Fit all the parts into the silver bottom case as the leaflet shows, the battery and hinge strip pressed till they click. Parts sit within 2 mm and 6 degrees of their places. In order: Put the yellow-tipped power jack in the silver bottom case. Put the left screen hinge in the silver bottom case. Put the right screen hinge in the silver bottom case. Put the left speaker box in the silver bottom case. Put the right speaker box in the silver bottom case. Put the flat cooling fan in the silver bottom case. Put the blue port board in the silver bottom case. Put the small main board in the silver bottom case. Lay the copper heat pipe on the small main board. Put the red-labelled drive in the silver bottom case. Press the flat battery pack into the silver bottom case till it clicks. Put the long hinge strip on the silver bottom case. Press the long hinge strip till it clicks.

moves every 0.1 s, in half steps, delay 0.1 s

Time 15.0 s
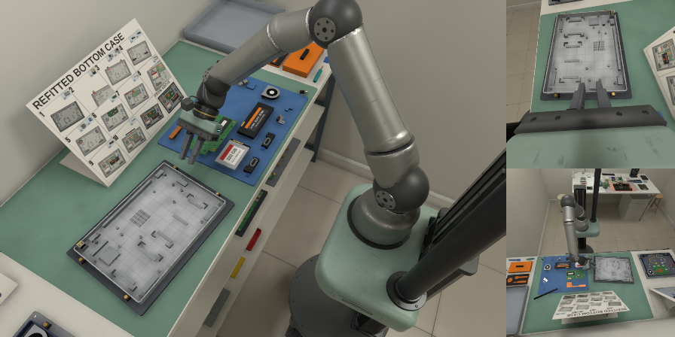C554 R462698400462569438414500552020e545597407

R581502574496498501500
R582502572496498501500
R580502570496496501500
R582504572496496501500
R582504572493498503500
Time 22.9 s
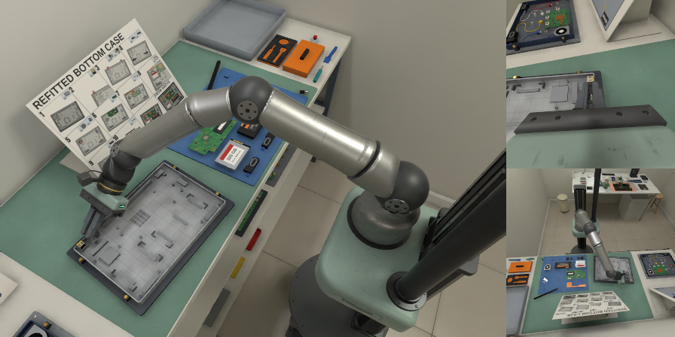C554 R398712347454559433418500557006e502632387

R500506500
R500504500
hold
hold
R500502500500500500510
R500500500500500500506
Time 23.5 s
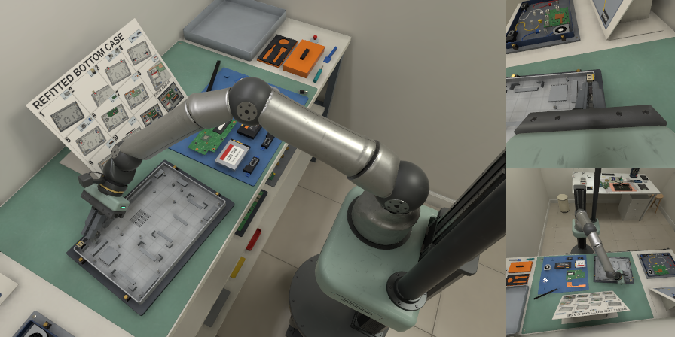C554 R398713347454558433418500557006e502632387

hold
hold
hold
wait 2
R505484505500498500500
R512468512502494500509
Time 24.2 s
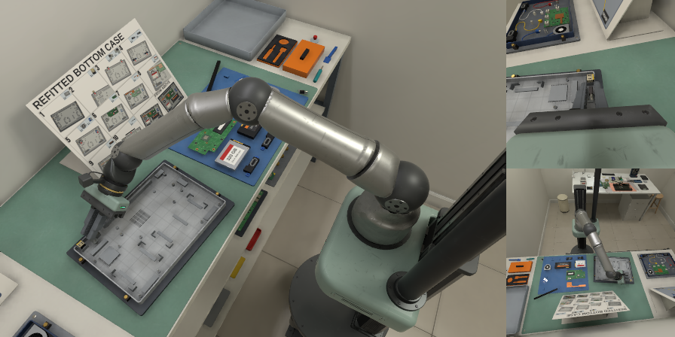C554 R398712348454558433417500556012e503631387

R535466534504484499500
R560472556507474497500
R574476571509468497500
R579480576513464496500
R583488578515462496500
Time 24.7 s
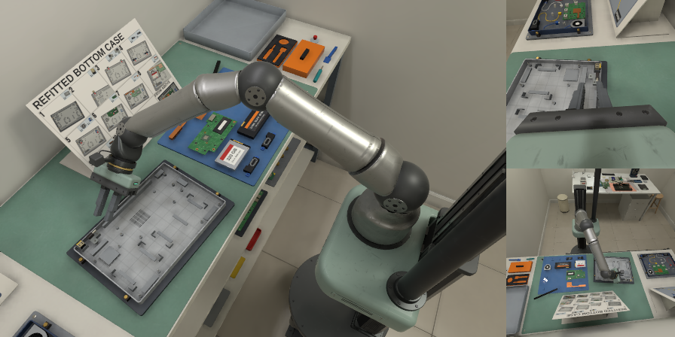C554 R412705361469563429408498538021e509623393

R584490581515462496500
R584490581514462498500
R585492579516462499500
R584494581516462501500
R584494581516462501500
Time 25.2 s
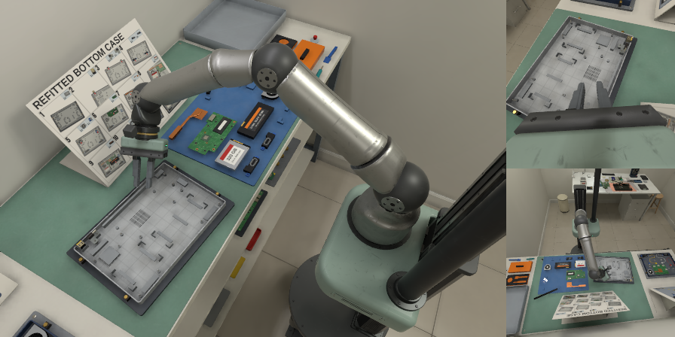C554 R437702385497575434400496500021e516617399

R584496581514460502500
R584498581512460504500
R584498581512462504500
R585496579510462504500
R585498579506462503500
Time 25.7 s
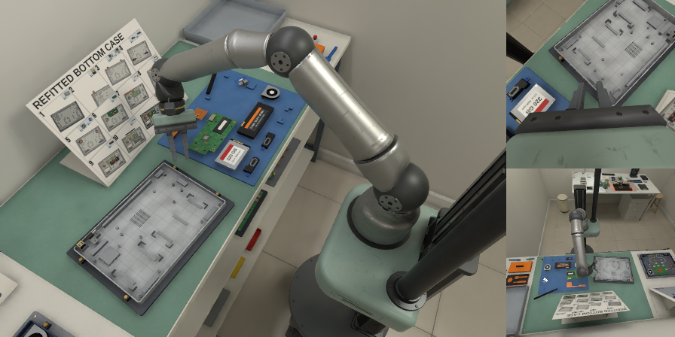C554 R461701407516582445407494464021e524611404

R584500581504462503500
R582500580502462502500
R583500578500462502500
R582502580498462500500
R583502578498462498500
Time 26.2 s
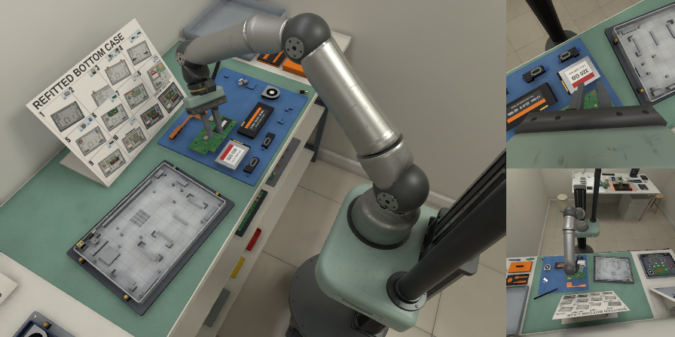C554 R484701429531583455426492434021e532610411

R583502578496462497500
R583502578495462495500
R582504580493462493500
R583506578493464493500e519516531
R582506580493464491500e519516531
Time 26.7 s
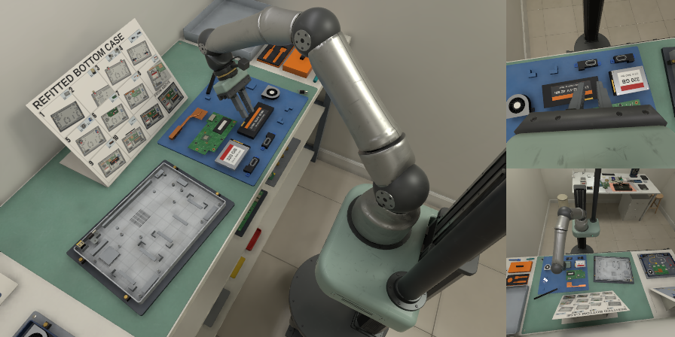C554 R505701448548580463451490414021e537612418

R582506580494462489500e514516527
R583508578494462487500e513514522
R583508578496462487500e515512521
R582510580496462489500e516510517
R583514578498462489500e516508517
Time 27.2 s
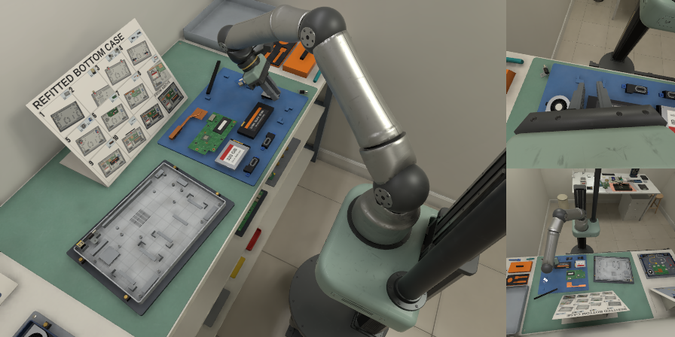C554 R530704473568571481486487402021e542616425

R581518578500464490500
R577520575499466492500
R561526559499472494500
R542528539500480498500
R519524521
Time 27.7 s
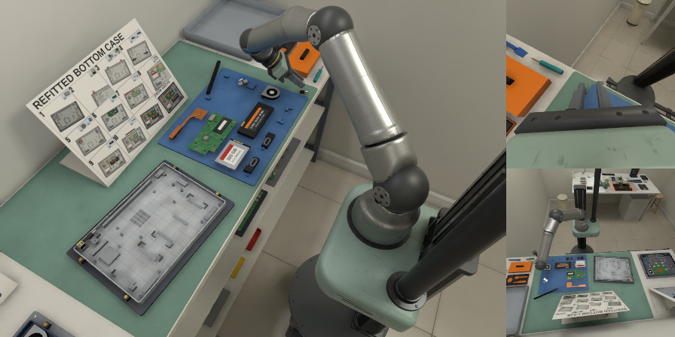C554 R548709489575566499512485402021e547618429

R505516507502496500500
R500510500
R500504500500500500500
R500502500
hold
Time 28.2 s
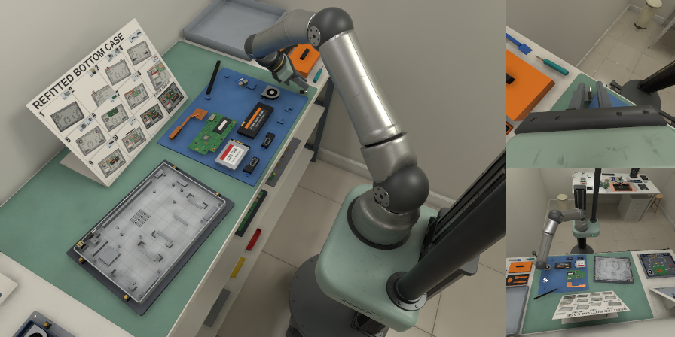C554 R550712491575566501514486402021e546619430

hold
hold
R500512500
R500522500500498502500
R498524500
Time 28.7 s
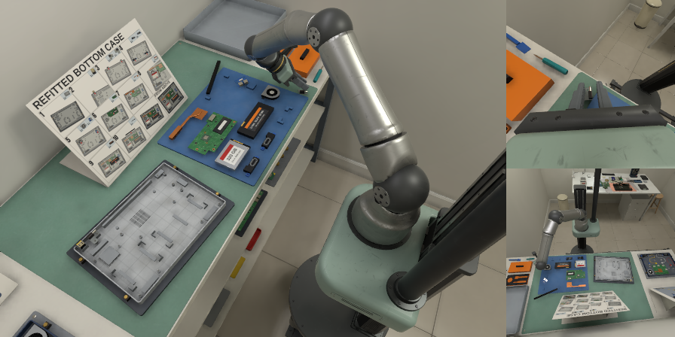C554 R550715491574567502515486402021e546620430

R500518498
R500512500
R500508500
hold
hold
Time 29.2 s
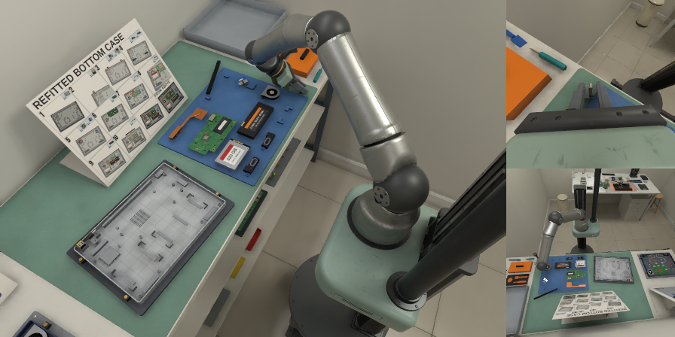C554 R550718491574567502515486402021e546622431

R500500500500500500478
hold
hold
hold
hold
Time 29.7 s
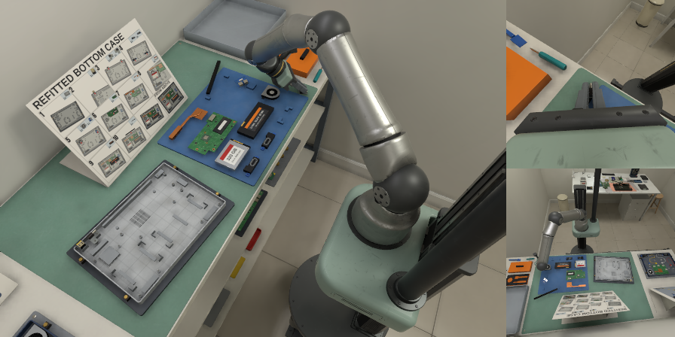C554 R550718491574567502515486402006e545622431

hold
R496484497500504500500
R487468490500508500500
R466460472499520504500
R444458457501532506500
R428460444503542509500
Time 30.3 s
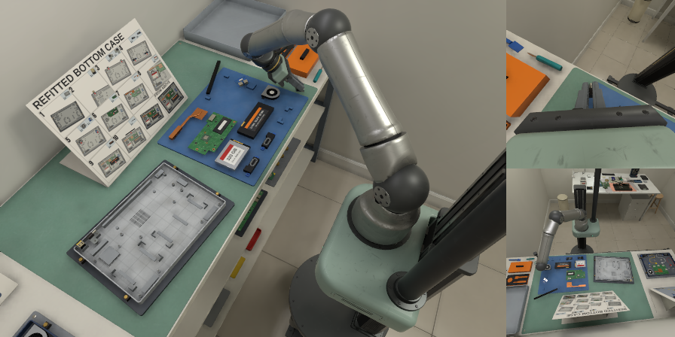C554 R540709483571570489497487401006e544619429

R419468434504548513500
R416474432506550515500
R414478431506550515500e497490491
R412482431508552513500
R414486431510552514500
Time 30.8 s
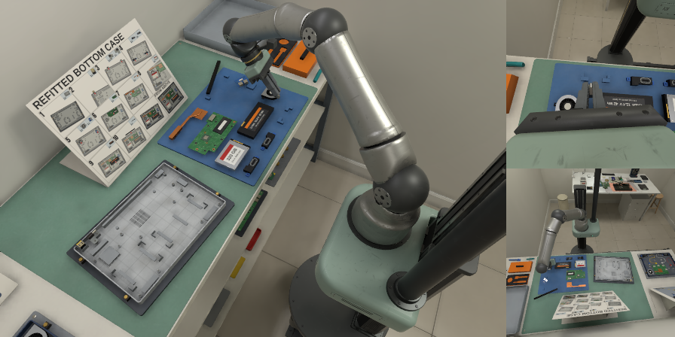C554 R516702465550580465453491412006e542616425

R412486429508552511500
R412488431507552507500
R414492431508552503500
R414494431506552501500
R414494431500552498500
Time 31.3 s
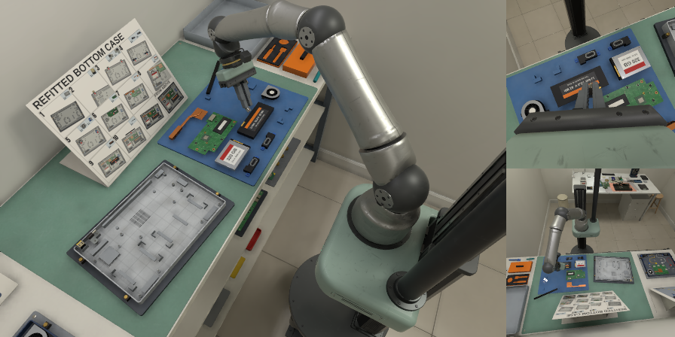C554 R495699447528584454420493440006e538612418

R414496431496552497500
R412498431493552495500
R412500431489552494500
R412504431487552494500
R414504431483552495500
